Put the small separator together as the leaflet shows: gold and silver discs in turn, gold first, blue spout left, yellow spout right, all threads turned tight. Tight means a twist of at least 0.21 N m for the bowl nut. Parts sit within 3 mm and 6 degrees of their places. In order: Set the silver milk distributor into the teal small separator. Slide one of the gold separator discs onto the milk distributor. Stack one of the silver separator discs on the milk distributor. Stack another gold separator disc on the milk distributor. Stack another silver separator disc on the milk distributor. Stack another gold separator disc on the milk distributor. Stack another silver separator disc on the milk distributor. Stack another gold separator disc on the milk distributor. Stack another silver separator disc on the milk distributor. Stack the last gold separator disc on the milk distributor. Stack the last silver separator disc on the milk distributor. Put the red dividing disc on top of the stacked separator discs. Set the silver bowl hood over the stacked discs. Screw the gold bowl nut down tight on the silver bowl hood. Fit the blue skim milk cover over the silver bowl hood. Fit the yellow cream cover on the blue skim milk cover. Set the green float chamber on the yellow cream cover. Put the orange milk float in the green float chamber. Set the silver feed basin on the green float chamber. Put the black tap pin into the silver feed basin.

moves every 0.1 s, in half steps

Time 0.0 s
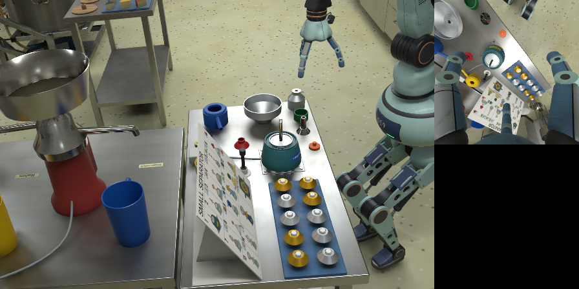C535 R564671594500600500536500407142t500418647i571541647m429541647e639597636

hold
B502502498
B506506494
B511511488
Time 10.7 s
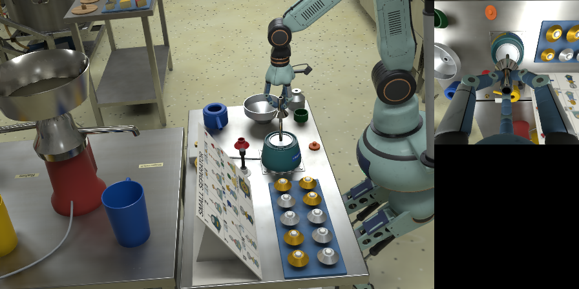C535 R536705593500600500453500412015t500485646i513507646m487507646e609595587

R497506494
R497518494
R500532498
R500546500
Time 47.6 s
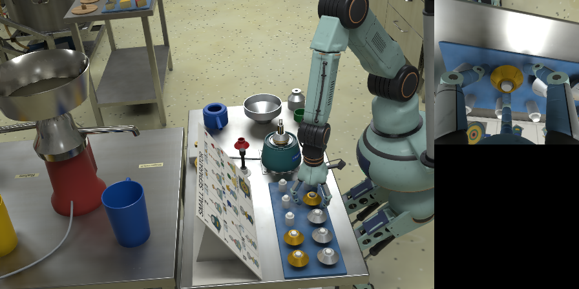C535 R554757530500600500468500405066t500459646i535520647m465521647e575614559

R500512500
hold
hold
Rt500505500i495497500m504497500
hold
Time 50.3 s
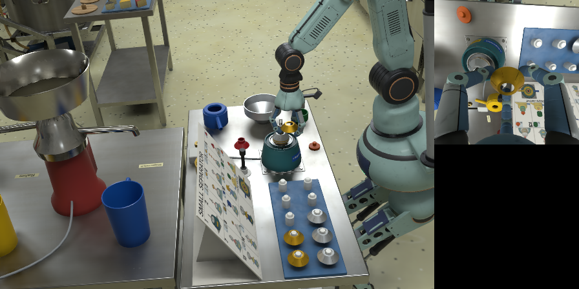C535 R541717577500600499457499410050t500467646i528517646m472516647e604596587

R474468589502506500500
R477490581
R480526562502504500500
R488562536
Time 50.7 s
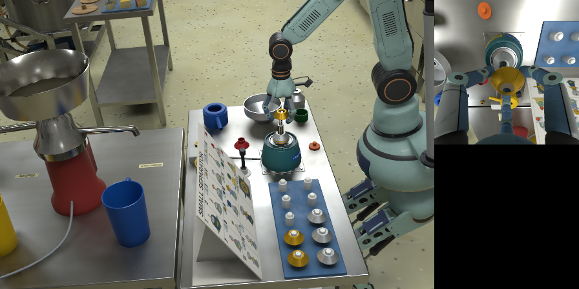C535 R537718592501600499454499411050t500467646i528517646m472516647e602597587

R495580517502502502500
R499574504
R500560500
R500546500
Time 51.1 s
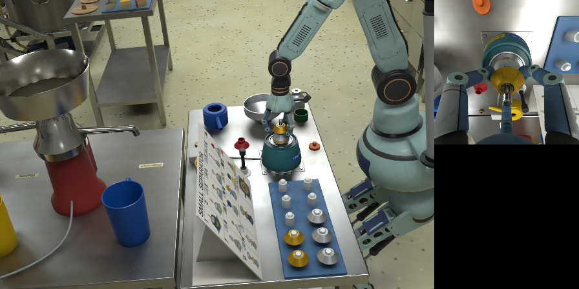C535 R536733593500600500453500412050t500467646i528517646m472516647e590601589

R500530500
R500512500
hold
hold
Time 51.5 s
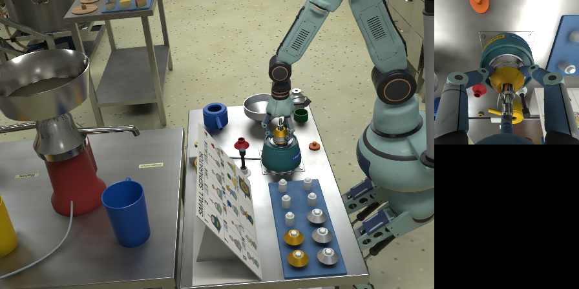C535 R536735593500600500453500412050t500467646i528517646m472516647e587602589

R500500500t500492500i507504500m493504499
hold
hold
Rm497502500
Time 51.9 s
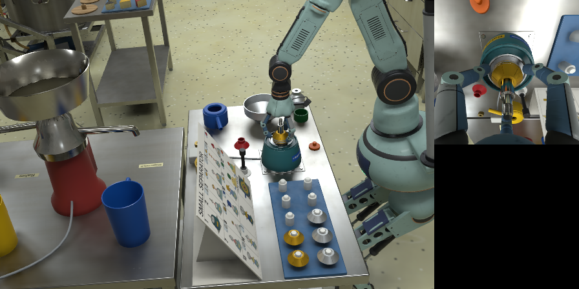C535 R536735593500600500453500412064t500460646i535520647m465520646e587602589

hold
hold
R500488500
R500466498
R502442489
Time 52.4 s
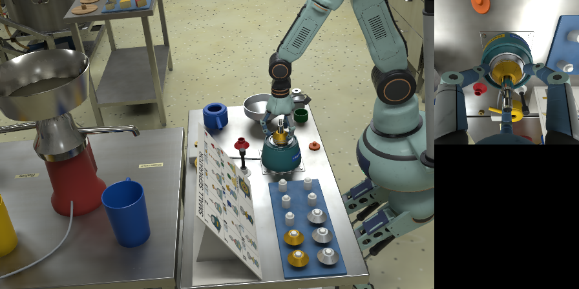C535 R536732593500600500453500412066t500459646i535521646m465520646e590601589

R506420475500498500500
R512420449500496498500
R518440424500494498500
R519468408500494500500
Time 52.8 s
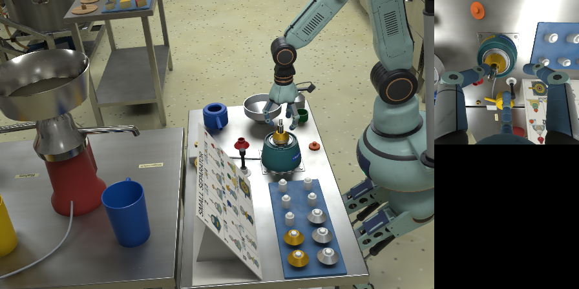C535 R539716582500600500456500410066t500459646i535521646m465520646e604596587

R522494399500494500500
R524510397500492498500
R523516395498492498500
R523518393498494498500
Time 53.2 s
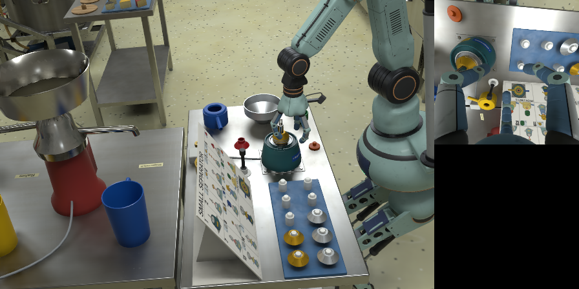C535 R544716561500600501460501408066t500459646i535521646m465520646e604596586

R523518393498494500500
R523518393498492500500
R523518395498492498500
R523520395498492498500
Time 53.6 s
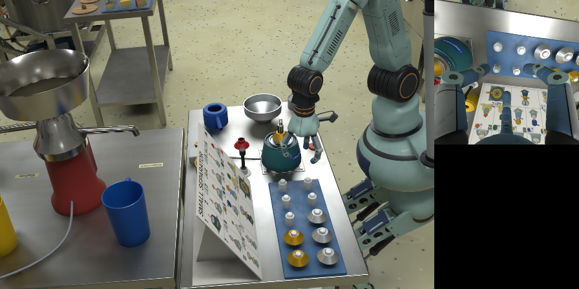C535 R549720538500600501465501406066t500459646i535521646m465520646e597599580

R524526397498494498500
R522540401498494500500
R520558412498494500500
R515576431498494498500
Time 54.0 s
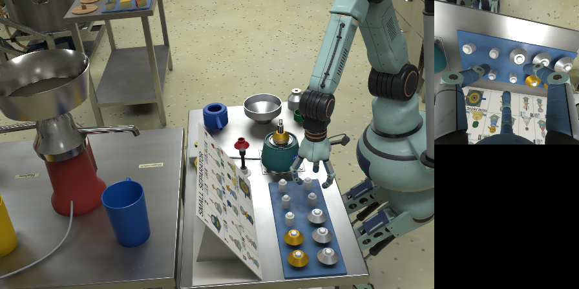C535 R554728517500600501470501405066t500459646i535521646m465520646e589604567

R511588454
R506582477498496500500
R503558491
R502532498
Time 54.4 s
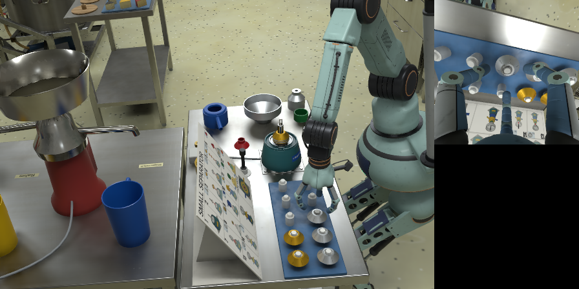C535 R555744511500600501472501404066t500459646i535521646m465520646e581611555

R500514500
hold
hold
hold
hold
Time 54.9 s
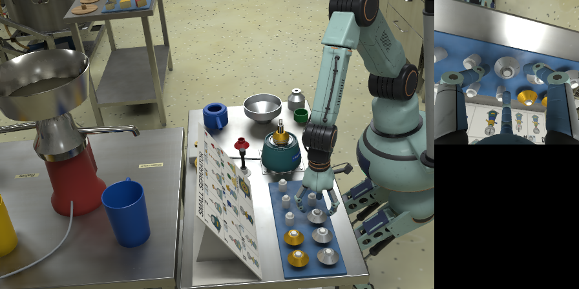C535 R555745511500600500472500404066t500459646i535521646m465520646e581612554

R500514500
R500528500
R500544500
R500550500
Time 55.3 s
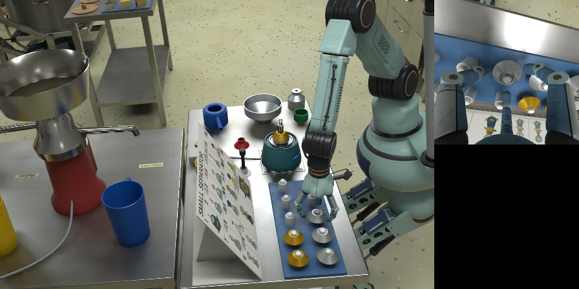C535 R555753511500600500472500404066t500459646i535521646m465520646e578615551

R500542500
R500526500
R500512502
hold
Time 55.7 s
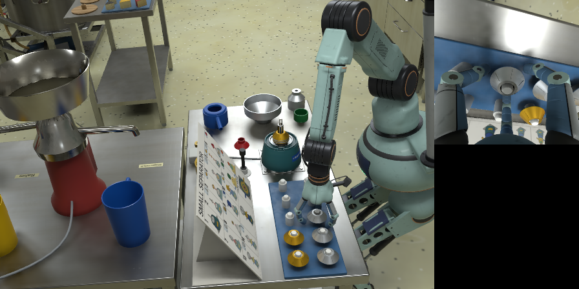C535 R555758511500600500472500404066t500459646i535521646m465520646e575619548

R500500500
hold
Rt500505500i496497500m504498500
hold
Rm504498500
Rt500505500i496498500m504497500
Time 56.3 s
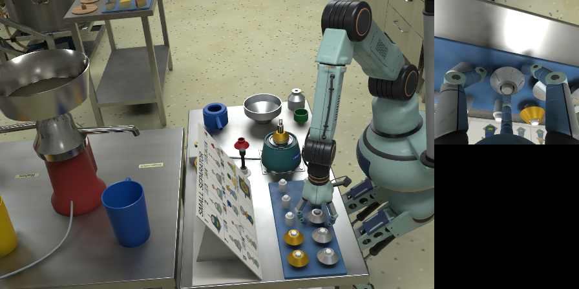C535 R555758511500600500472500404057t500464646i532518647m468519646e575619548

Rt500501500i499500500m501499500
Rt500501500i498499500m501499500
Rt500501500i498499500m502499500
Ri499499500m501499500
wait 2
R500496500i498499500m501499500
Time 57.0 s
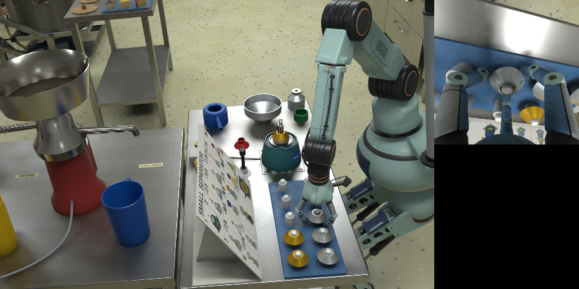C535 R555758511500600500472500404051t500467646i529517646m471517646e575619548

R500478500
R499454506
R495436529500502500500m501500500
R487428557500504500500t500501500m501500500
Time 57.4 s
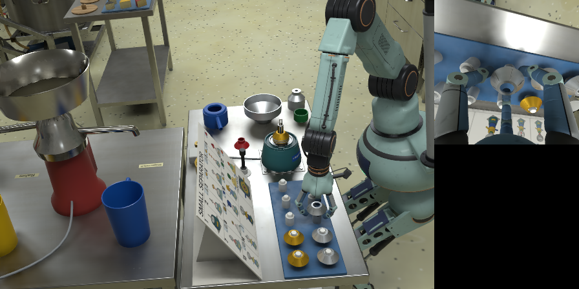C535 R555749513500600500472500404049t500467646i528516646m472516646e579613554

R482436578500506500500
R480448590500506500500i499500500
R479454597502506500500m501499500
R478456599502506500500
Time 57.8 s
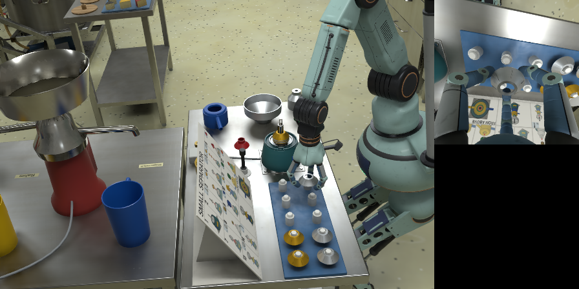C535 R550736532500600499468499405048t500468646i527516646m472516646e586604570

R477456597502508500500t500501500
R477456597502508500500
R479456597502508500500
R477456597502508500500
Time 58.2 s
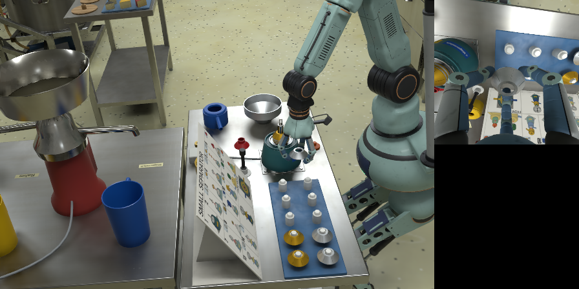C535 R546727553500600499462499407047t500469646i527516646m473515646e596599582

R476454599502508500500
R476454599502508500500
R478456599502506500500
R477460597502506500500
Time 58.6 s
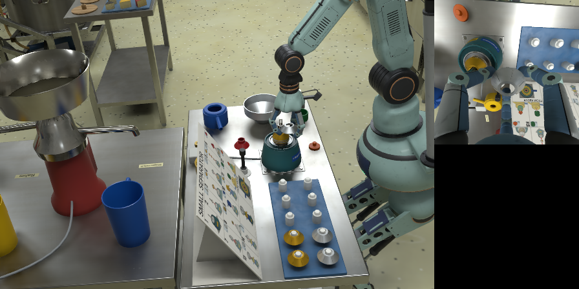C535 R541717574500600499457499410046t500469646i527516646m473515646e604596587

R478474591502506500500
R479494582502506500500
R485536557
R491570532502502500500
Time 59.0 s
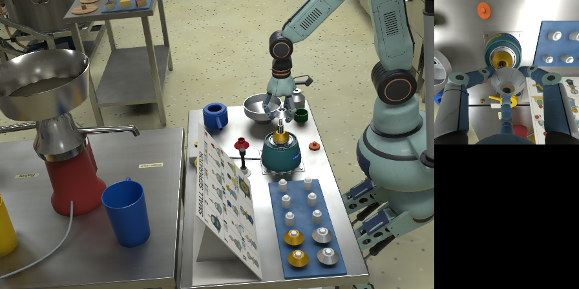C535 R537716591500600499454499411046t500469646i527516646m473515646e602597587

R496580515
R499570504502502502500
R500554500
R500538500
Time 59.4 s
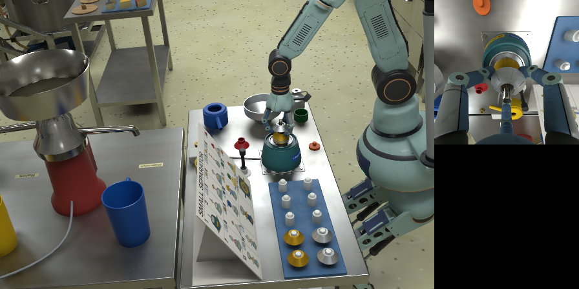C535 R536731593500600500453500412046t500469646i527516646m473515646e590601588

R500522500
hold
Ri499499500
hold
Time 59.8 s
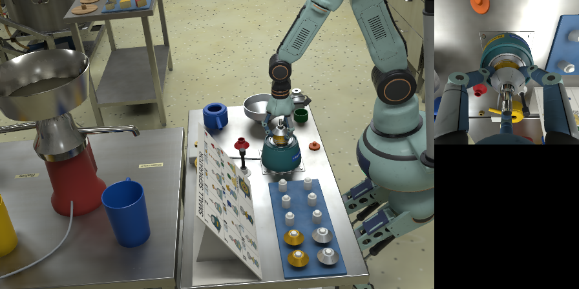C535 R536734593500600500453500412046t500469646i527516646m473515646e588602589

hold
Rt500498500i502501500m498501500
Rt500494500i506503500m495504500
Rt500491500i508505500m492505500
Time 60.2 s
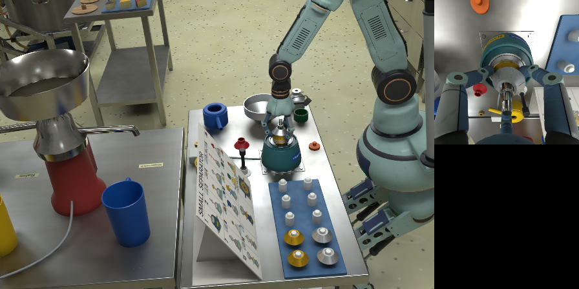C535 R536734593500600500453500412053t500465646i530517647m470517646e588602589

Ri507504500
hold
hold
hold
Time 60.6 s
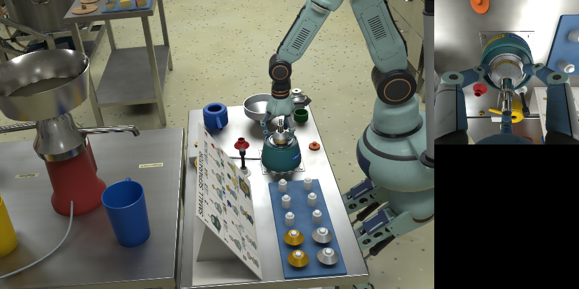C535 R536734593500600500453500412065t500459646i535520647m465520646e588602589

R500496500
R500478500
R500456500500498500500
R501428496
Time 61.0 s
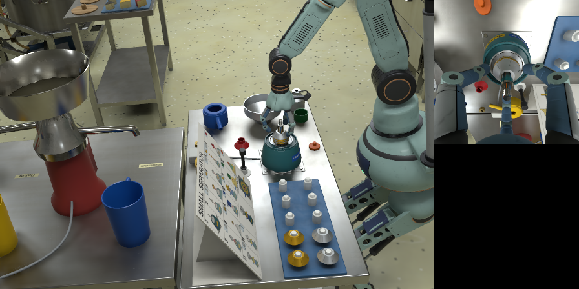C535 R536727593500600500454500411065t500459646i535520647m465520646e592600588

R500410488500498500500
R499412468500496500500
R499426445500494498500
R497458421
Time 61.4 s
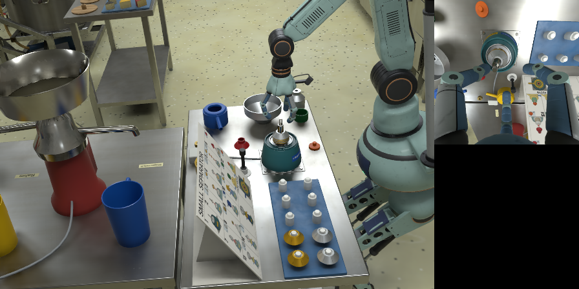C535 R536710584500600500456500410065t500459646i535520647m465520646e606596587

R499490405500496498500
R498516399500494500500
R498532399498494500500
R498540401498494500500
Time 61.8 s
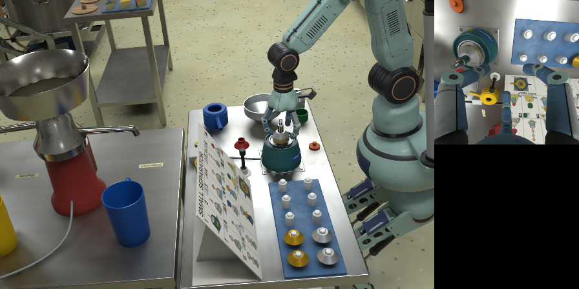C535 R536713562500600501459501409065t500459646i535520647m465520646e602597586

R498540401498494500500
R498540401498494500500
R500542403498494498500
R498542401498494500500
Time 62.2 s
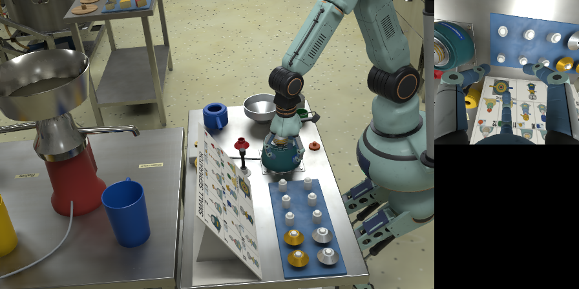C535 R536722541500600501464501407065t500459646i535520647m465520646e591601578

R498540401498494500500
R498540401498494500500
R498540403498494500500
R498540403498494500500
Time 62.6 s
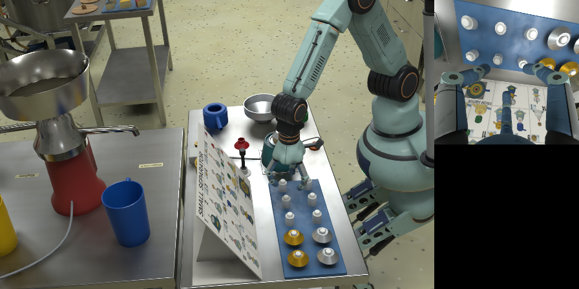C535 R536730520500600501468501405065t500459646i535520647m465520646e582607566

R498540403498494500500
R500540403
R500540403498496500500
R498538411498496500500
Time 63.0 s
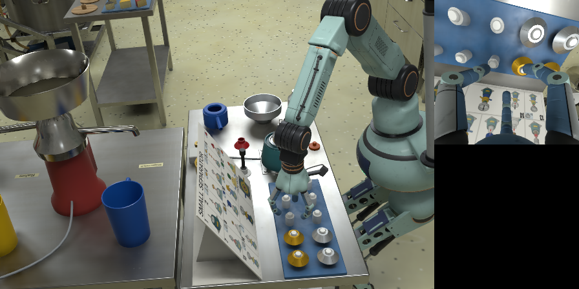C535 R536738499500600501471501404065t500459646i535520647m465520646e575617551

R498534427
R499532456498498500500
R499528482
R499516496
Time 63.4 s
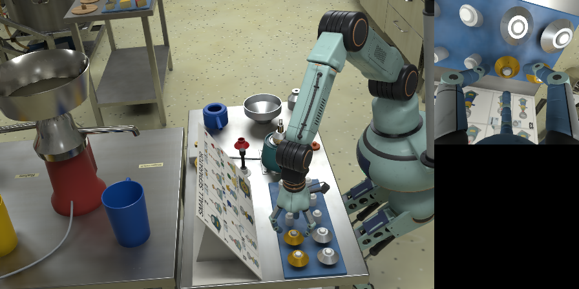C535 R535745490500600501472501404065t500459646i535520647m465520646e572624543

R500506500
hold
hold
hold
R500514500
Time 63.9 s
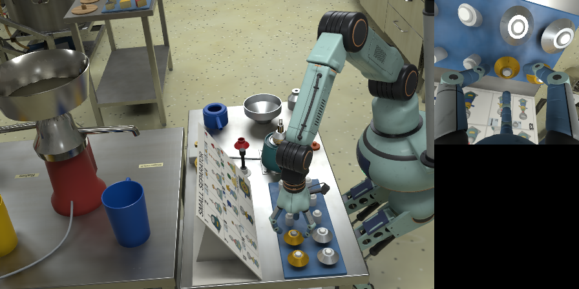C535 R535745490500600500472500404065t500459646i535520647m465520646e572624543

R500530500
R500544500
R500550500
R500542502
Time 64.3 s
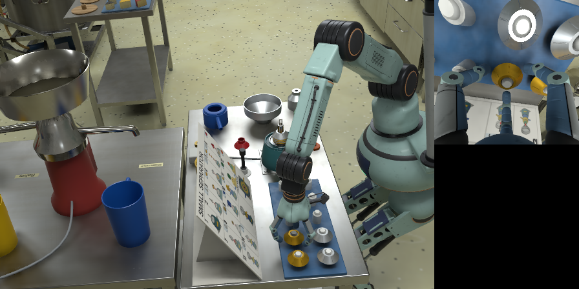C535 R535755490500600500472500404065t500459646i535520647m465520646e569629540

R500528502
R500514500
hold
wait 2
Rt500505500i496498500m504498500
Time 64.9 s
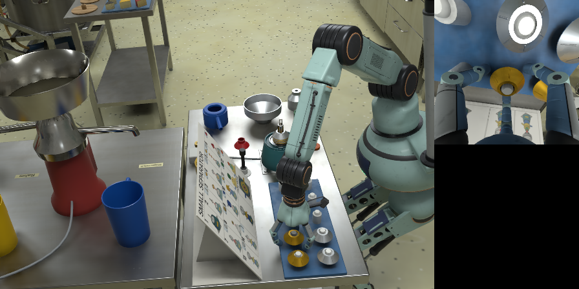C535 R535758490500600500472500404065t500459646i535520647m465520646e568631539

hold
Ri496498500m504498500
Rt500505500i496497500m504498500
Rt500501500i499499500m501499500
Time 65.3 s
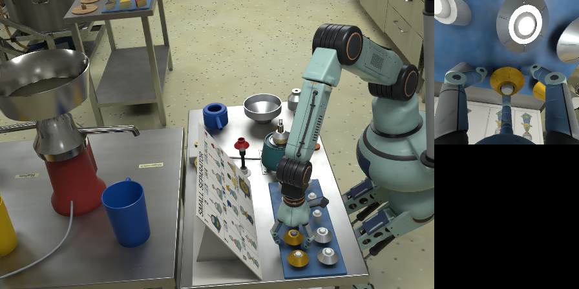C535 R535758490500600500472500404055t500465646i531518647m469518646e568631539

Rt500501500i499499500m501499500
Rt500501500i498499500m502499500
Rm501499500
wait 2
R500488500i499500500m502499500
R500468502m501500500
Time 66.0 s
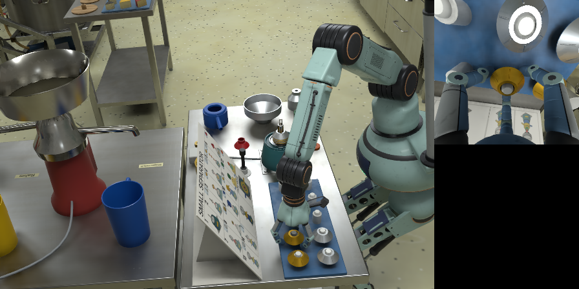C535 R535757490500600500472500404050t500467646i528516646m471517646e569630539

R500450514t500501500i499499500
R500434536500502500500i499499500m501500500
R502436562500504500500
R501450583500504500500
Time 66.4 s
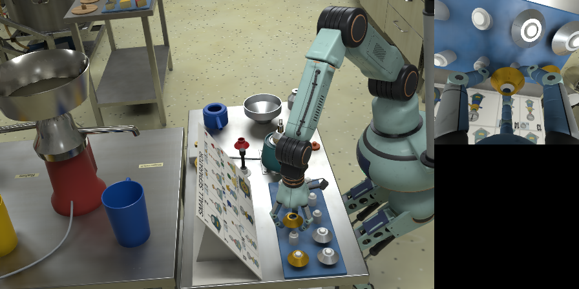C535 R535744498500600500471500404048t500468646i527516646m472516646e573621548

R501460595502504498500t500501500m501499500
R501464595502504498500
R501466595502506500500
R502464597500506500500
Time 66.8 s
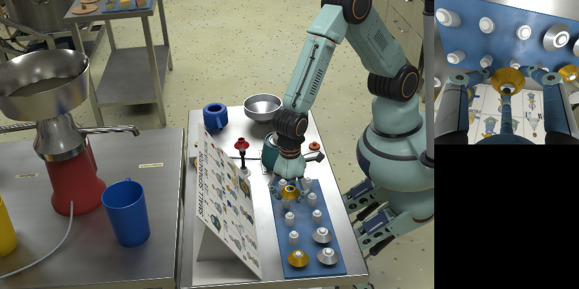C535 R536736519500600500468500405047t500469646i527515646m473516646e578611562

R502464599502506500500
R500464597502506500500
R500464597502506500500
R502464597502506500500
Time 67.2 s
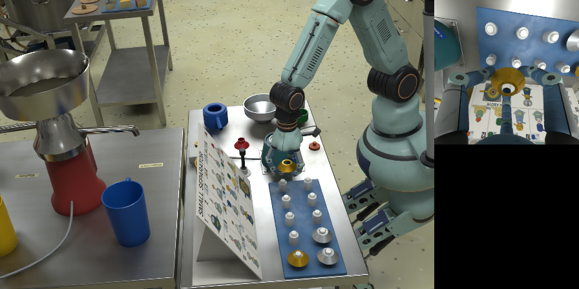C535 R536728540500600499463499407047t500469646i527515646m473516646e586603575

R502464597502508500500
R502464597502508500500
R502466597502506500500
R500466597502506500500
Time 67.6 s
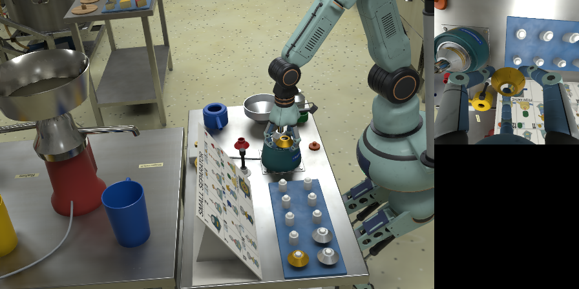C535 R536721561500600499459499409047t500469646i527515646m473516646e596599584

R500464597502506500500
R500464597502504500500
R501474591502504500500
R500490587502504500500
